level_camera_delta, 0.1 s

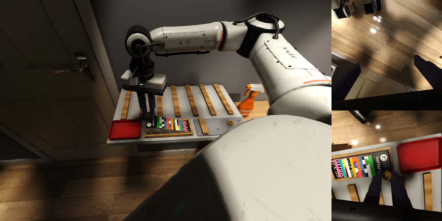R -65 373 344, 0 100 0, -97 0 25, 20. L -404 198 16, 0 100 0, -76 0 -65, 128. Base. Head -40 46. Camera 453, 0 72 70, 100 0 0

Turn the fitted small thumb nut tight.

R500500500500550500489 L500500500500500500500
